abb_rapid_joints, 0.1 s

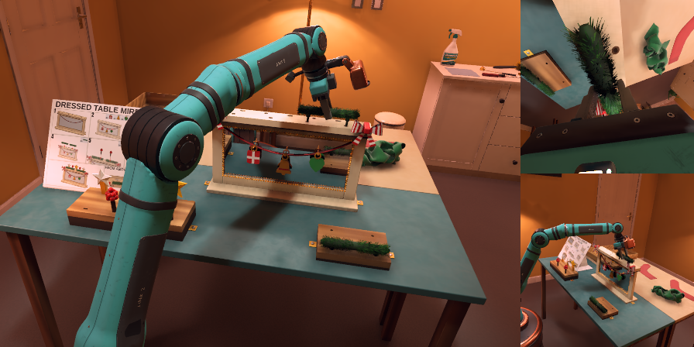R joints 23 19 65 -15 77 68, 824 -384 326, 20 -36 -91, 98 4 21, 36. Base. Camera -316 -377 739, 85 14 -50, 19 -98 5
MoveAbsJ [23.0,18.8,64.7,-15.0,76.7,68.0], vmax, fine, tool0;
g_MoveTo 35.8;
Set_base [0.0,0.0,0.0];

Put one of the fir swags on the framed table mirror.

MoveAbsJ [23.0,18.5,66.4,-15.1,75.4,68.4], vmax, fine, tool0;
g_MoveTo 26.0;
Set_base [-0.1,0.0,0.0];
